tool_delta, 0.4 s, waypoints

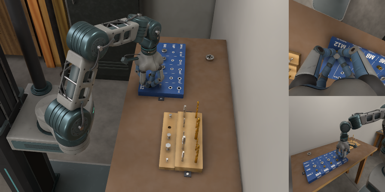R 3 930 1002, 0 100 0, 50 0 86, 14, tips 0 -17 157, 17 0 157, 0 16 157, -17 0 157. Base. Camera 980, -1 71 70, 100 2 0

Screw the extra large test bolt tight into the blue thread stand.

R500500499500500605486t500510495i485500492m500486492r515500492 B500500500
